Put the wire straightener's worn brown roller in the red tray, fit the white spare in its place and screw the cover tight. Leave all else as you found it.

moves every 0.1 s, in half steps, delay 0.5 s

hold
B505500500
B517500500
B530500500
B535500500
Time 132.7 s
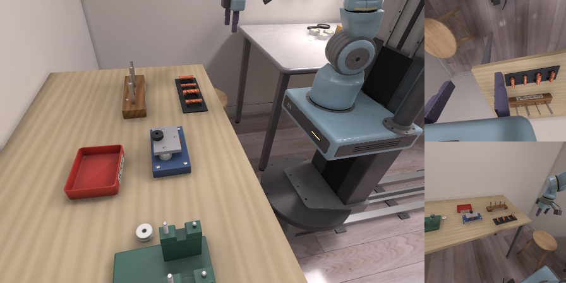C540 R517556460500600500524500403072e586463446

B528500500
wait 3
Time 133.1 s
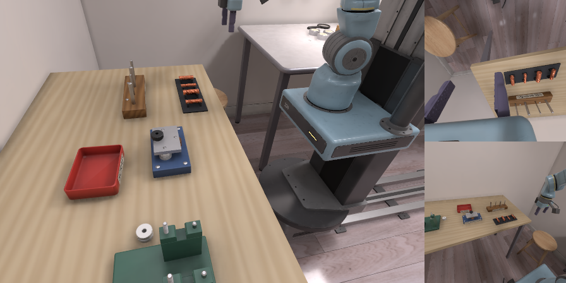C540 R513556459499600500524500403072e584463445

hold
hold
hold
hold
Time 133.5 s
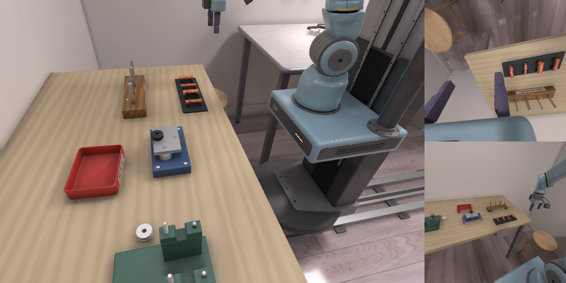C540 R504556457500600500524500403072e573463442

R495500488500518500466
R492500472500540500500
R484502449501558498500
R480502431501568498500
R476502417500572500500
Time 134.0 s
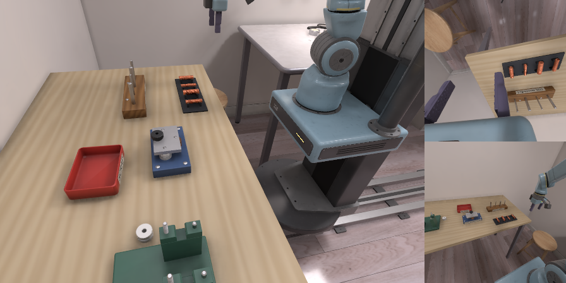C540 R504556457500600500524500403072e573463443

R475502413500572500500
R472504408500572500500
R471504405500572500500
R471504405500574500500
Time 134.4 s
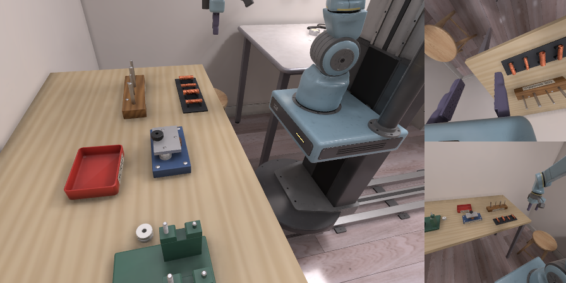C540 R501556449500600500490500400040e571464440

R470504403498578499500
R470504401498580499500
R470504401500580500500
R467506398500580500500
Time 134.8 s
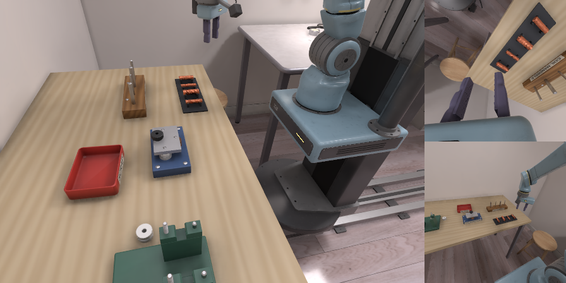C540 R496557431500600501446501416038e567465435

R467508398500582500500
R469508398499582502500
R470508396499582502500
R468510400500580500500
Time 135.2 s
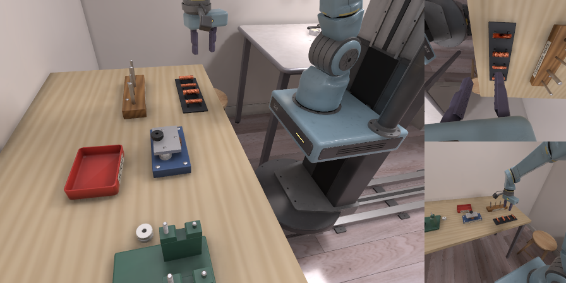C540 R490558410501600500408501460038e560468426

R468514402500582500500
R472516409500582500500
R477518426500580500500
R482518444500576500500
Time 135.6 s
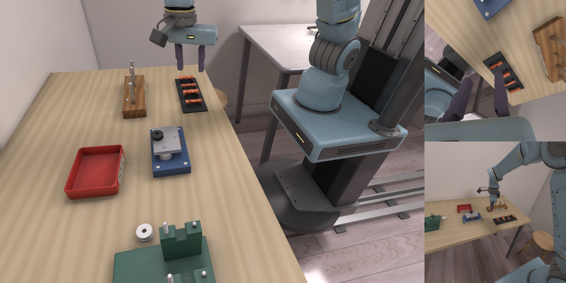C540 R482559387500600500402500521038e553475412

R487518467500562500500
R494514486499544502500
R497506495499522502500
R500502500500506500500
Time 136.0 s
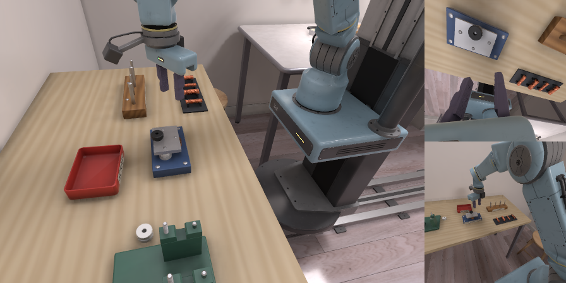C540 R476562365500600500433500574038e547485395

R499500502
hold
hold
hold
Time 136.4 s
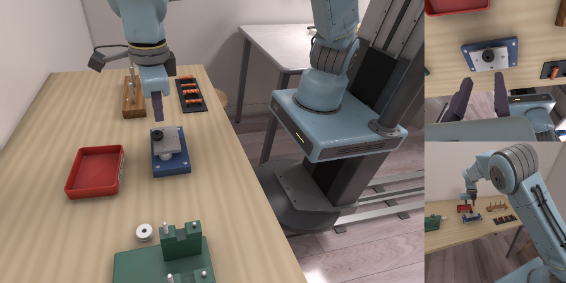C540 R473566356500600500476500597038e546492386

R499500502
hold
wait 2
R496504501
R491510501501502503500e499510489
